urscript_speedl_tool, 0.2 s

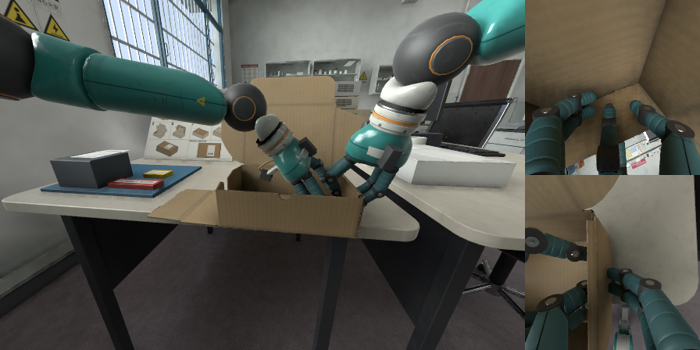R 170 151 313, -10 94 33, 98 15 -11, 3, tips 0 -22 143, 12 -1 145, -12 -1 144. L 136 150 324, 71 70 11, 25 -39 89, 47, tips 0 33 145, 12 -30 145, -12 -32 146. Base. Head 7 18. Camera 185, 0 31 95, 100 0 0

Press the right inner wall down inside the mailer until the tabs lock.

speedl(in_tool([0.000, 0.000, 0.000, 0.00, 0.00, 0.00]), a=5) # right
rq_move(255) # right
set_thumb([0.000, -0.078, 0.037]) # right
set_index([0.000, 0.089, 0.070]) # right
set_middle([0.000, 0.082, 0.067]) # right
speedl(in_tool([-0.001, -0.002, 0.003, 0.00, 0.00, 0.00]), a=5) # left
rq_move(156) # left
set_thumb([0.000, -0.005, 0.000]) # left
set_index([0.000, -0.016, 0.006]) # left
set_middle([0.000, 0.000, 0.000]) # left
set_base([0.000, 0.000, 0.00])
set_head([0.00, 0.00])
